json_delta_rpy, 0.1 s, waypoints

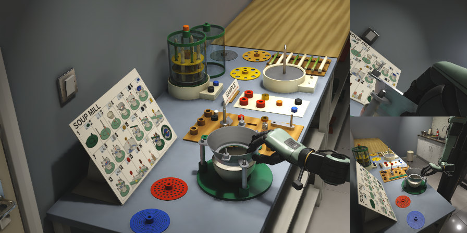R 464 157 126, 75 -18 -63, 60 -20 77, 1, tips 19 49 147, 31 68 151, 8 69 151, -14 51 67. Base. Camera -66 1457 1059, 46 -74 -49, -87 -50 -6

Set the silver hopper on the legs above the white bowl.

{"arm": {"position": {"x": -0.9, "y": 0.1, "z": 2.1}, "rotation": {"roll": -0.1, "pitch": 0.0, "yaw": 0.2}, "grip": 0.02, "thumb": {"thumb_x": 0.0, "thumb_y": -3.1, "thumb_z": 0.0}, "index": {"index_x": -0.5, "index_y": 2.3, "index_z": -1.1}, "middle": {"middle_x": 0.0, "middle_y": 2.4, "middle_z": -1.1}, "ring": {"ring_x": 0.0, "ring_y": -0.4, "ring_z": 0.2}}, "base": {"forward": 0.5, "left": 0.0, "turn_left": 0.0}}
